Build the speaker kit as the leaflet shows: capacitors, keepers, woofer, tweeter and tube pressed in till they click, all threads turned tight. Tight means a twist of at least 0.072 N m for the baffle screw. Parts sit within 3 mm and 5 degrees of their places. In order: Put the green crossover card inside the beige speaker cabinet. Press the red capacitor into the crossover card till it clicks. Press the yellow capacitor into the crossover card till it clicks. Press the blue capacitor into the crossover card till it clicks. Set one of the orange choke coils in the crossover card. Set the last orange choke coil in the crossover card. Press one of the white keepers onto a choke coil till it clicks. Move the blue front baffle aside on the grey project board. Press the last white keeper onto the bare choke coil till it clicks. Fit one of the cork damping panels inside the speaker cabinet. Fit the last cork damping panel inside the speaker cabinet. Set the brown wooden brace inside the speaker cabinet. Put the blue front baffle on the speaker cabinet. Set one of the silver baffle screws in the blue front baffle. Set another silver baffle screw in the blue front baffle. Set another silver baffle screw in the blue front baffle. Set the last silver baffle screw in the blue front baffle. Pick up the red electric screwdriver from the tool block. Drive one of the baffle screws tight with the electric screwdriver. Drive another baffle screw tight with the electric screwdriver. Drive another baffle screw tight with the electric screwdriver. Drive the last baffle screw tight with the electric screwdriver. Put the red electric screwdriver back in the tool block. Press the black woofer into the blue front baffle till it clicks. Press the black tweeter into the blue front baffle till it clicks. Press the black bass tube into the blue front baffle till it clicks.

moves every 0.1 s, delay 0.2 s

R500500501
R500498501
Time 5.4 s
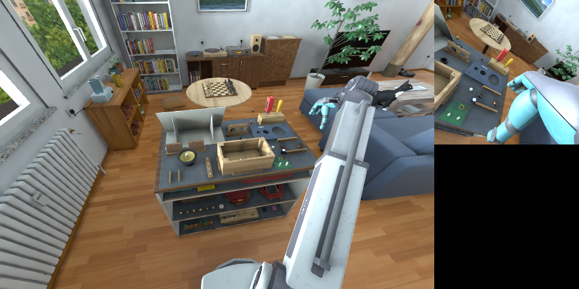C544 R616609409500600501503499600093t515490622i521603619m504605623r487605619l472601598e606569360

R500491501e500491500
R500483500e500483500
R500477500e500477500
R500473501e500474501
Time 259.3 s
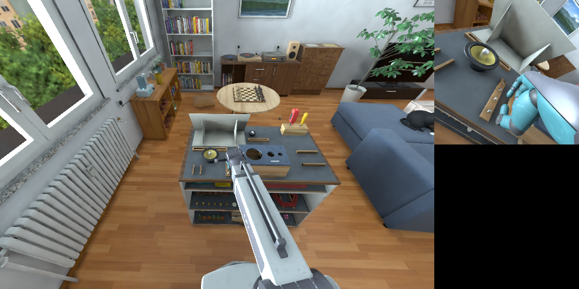C544 R519695406500600499503501600005t518531604i518565605m506536587r491532579l482532571e526641354

R501515500
hold
hold
hold
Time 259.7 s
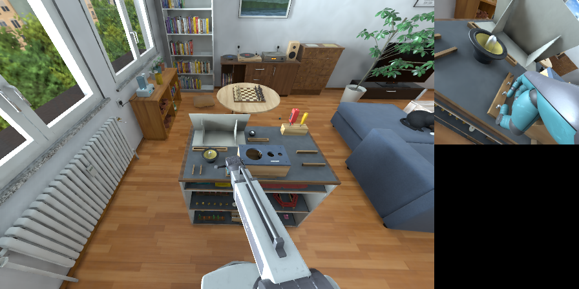C544 R519706406500600499503501600005t518531604i518565605m506536587r491532579l482532571e526650355

hold
hold
R502500501
hold
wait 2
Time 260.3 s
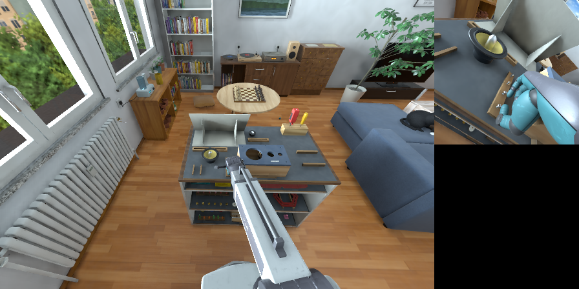C544 R519706406500600499503501600005t518531604i518565605m506536587r491532579l482532571e526650355

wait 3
R501506499
R501511498500499500500
R501513497
R501511498
R501507499501500500500
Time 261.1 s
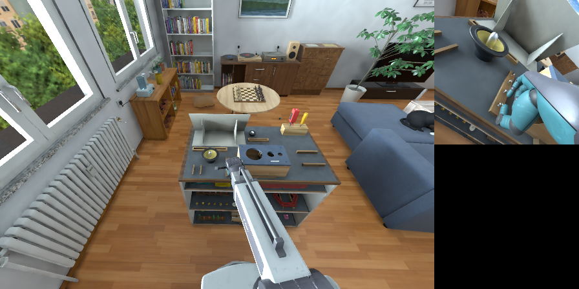C544 R519709406500600499502501600005t518531604i518565605m506536587r491532579l482532571e526652354

hold
R501500500
hold
Rt500502500i500498500
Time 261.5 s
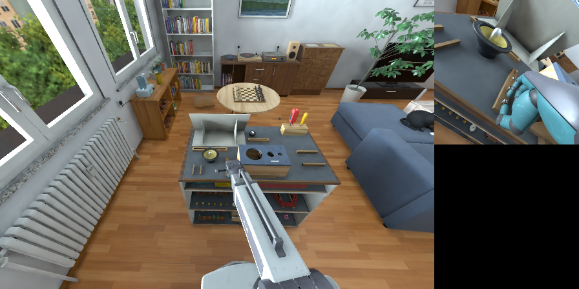C544 R519712405501600500502500600005t518531604i518565605m506536587r491532579l482532571e527655353

Rt500505500i501495499
hold
Ri501495499
Ri501495499
Rt500501500
